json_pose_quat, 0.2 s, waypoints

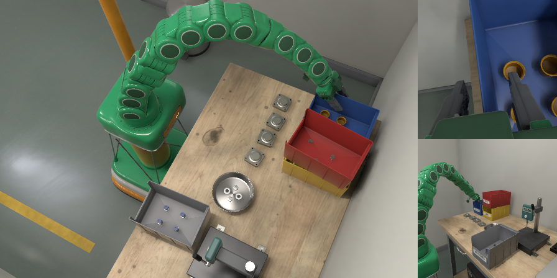R 778 312 988, 64 0 -77, 1 -100 0, 51. Camera 786 -539 2417, -24 32 -91, 89 46 -8
{"arm": {"position": [0.778, 0.312, 0.988], "rotation": [0.001, 0.940, 0.003, 0.342], "gripper": 0.051}}

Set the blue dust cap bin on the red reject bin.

{"arm": {"rotation": [0.000, 0.939, 0.003, 0.343]}}
